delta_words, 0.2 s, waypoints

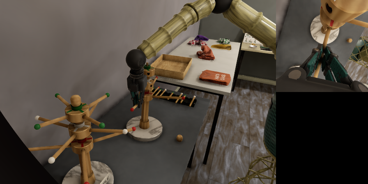R 9 498 829, 6 99 14, 94 -1 -35, 10. Camera 756, 1 47 88, 100 -2 0

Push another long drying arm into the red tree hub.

R left 1 down 2 near 3 tipaway 1 close 10
